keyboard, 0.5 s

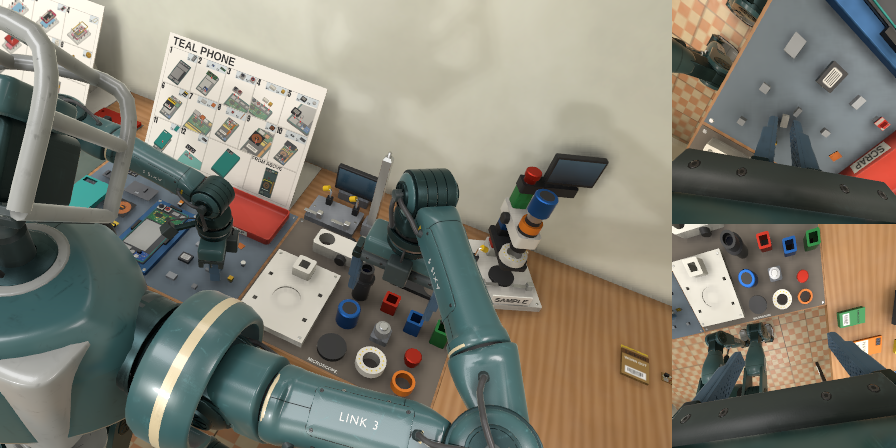R 170 622 475, 0 100 0, 92 0 -40, 110. L -130 872 692, 0 100 -1, -1 1 100, 18. Base. Camera 1675, 10 71 70, 99 -14 0

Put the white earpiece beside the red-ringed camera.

L> f4 x11
